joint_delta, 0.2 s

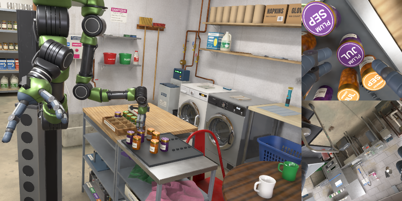R joints 59 12 135 -36 -111 -66, 287 -676 1304, 43 -70 -57, 88 19 43, 126, tips 0 -75 146, 12 74 147, -12 74 147. L joints 9 -14 111 -38 -87 -105, 371 336 964, 0 -1 -100, 7 100 -1, 58, tips 0 38 145, 12 -37 146, -12 -37 146. Torso joints 814. Base. Camera 651 -1230 1549, -14 96 -25, 98 17 8

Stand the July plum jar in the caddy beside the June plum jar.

L498499472494526516501t500500500i500500500m500500500 B500500500
